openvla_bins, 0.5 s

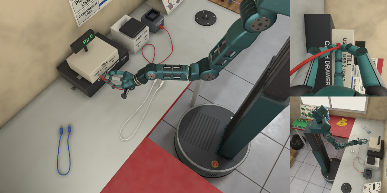R -198 -99 1227, -97 -18 15, 7 -85 -52, 2, tips 0 -13 152, 10 6 152, -3 1 150. Base. Camera 1918, -3 -50 -87

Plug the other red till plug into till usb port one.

125 126 130 128 128 128 0 128 128 128 128 128 128 128 128 128 128 128 128
